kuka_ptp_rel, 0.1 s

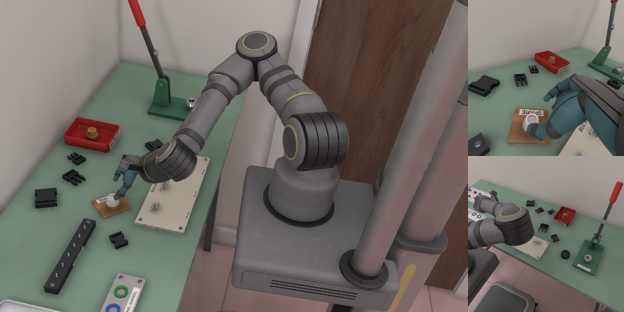R joints 67 79 73 139 -140 90 163, 451 -24 57, 50 16 -85, 31 -95 0, 30, tips 12 10 104, 13 69 105, 5 37 62. Torso joints 536. Base. Camera 198 792 827, 1 -79 -61, -99 -10 12

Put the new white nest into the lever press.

PTP_REL {A1 0.07, A2 -0.04, A3 -0.01, A4 0.03, A5 -0.01, A6 -0.05, A7 -0.01}
GRIP(30.3)
